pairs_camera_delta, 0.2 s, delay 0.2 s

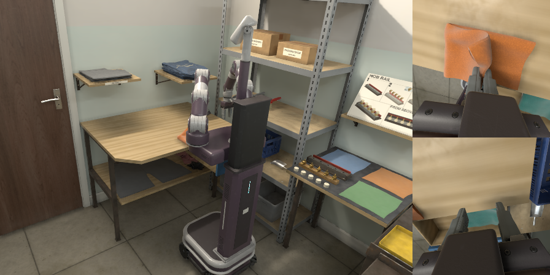R 157 -161 2276, -2 92 39, 78 -23 58, 51. L -80 -83 2111, -24 90 36, 76 -6 65, 8. Base. Camera 1744, 6 -90 -43

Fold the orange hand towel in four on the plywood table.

R: position x=+0 y=+0 z=+0 | L: position x=+31 y=+21 z=+39 rotation rx=-0.9 ry=-0.7 rz=+2.3 grip=-3 | base forward=+0 left=+0 turn_left=+0.0
